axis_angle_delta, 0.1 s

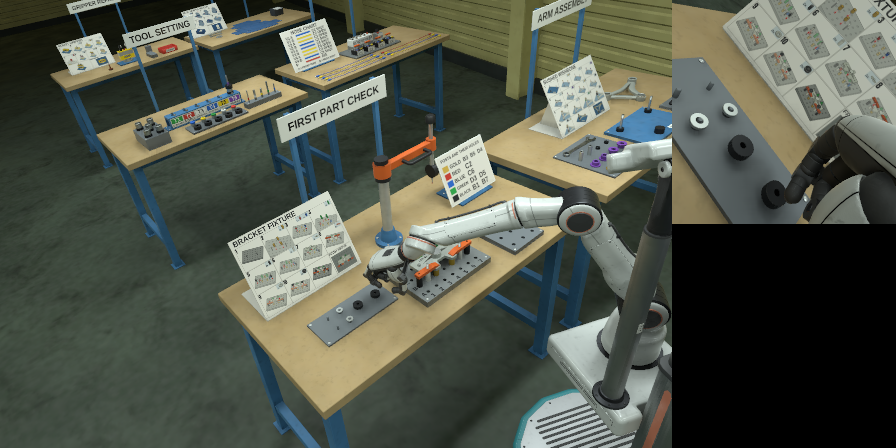R 464 601 62, 7 -5 -100, 74 67 2, 20, tips 24 38 155, 24 96 157, 9 61 105, -14 57 94, -30 56 85. Base. Camera -709 918 1211, 81 -13 -57, -25 -96 -14

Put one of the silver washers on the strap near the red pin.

position: -1.1 5.3 -1.0; rotation: 0.33 0.15 0.93 7.0; gripper: 2.0; thumb: 0.0 0.0 0.0; index: 0.0 0.0 0.0; middle: 0.0 0.0 0.0; ring: 0.0 0.0 0.0; little: 0.1 0.0 0.0
base: 0.0 0.0 0.0
